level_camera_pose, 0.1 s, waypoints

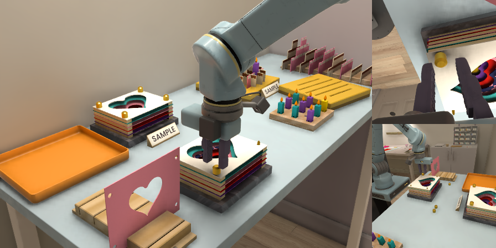R 56 364 623, 0 100 0, -75 0 66, 24. Base. Camera 1264, -1 42 91, 100 2 0
R514591406500600500425500566024 B500500500

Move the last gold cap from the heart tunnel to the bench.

R514596406
